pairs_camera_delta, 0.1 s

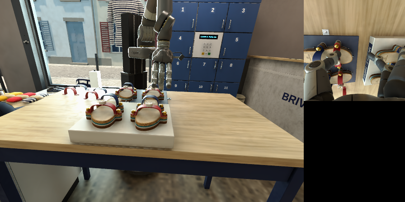R 46 -79 698, -4 98 22, -7 21 -97, 80, tips 0 -53 176, 30 124 157, 0 51 178, -30 125 157. Base. Camera 284, 3 -93 -36

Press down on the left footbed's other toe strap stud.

position x=+9 y=+18 z=+6 rotation rx=-0.2 ry=+0.0 rz=-0.1 grip=+1 thumb thumb_x=+0 thumb_y=+0 thumb_z=+0 middle middle_x=+0 middle_y=+0 middle_z=+0 ring ring_x=+0 ring_y=-1 ring_z=+1 | base forward=+0 left=+0 turn_left=+0.0
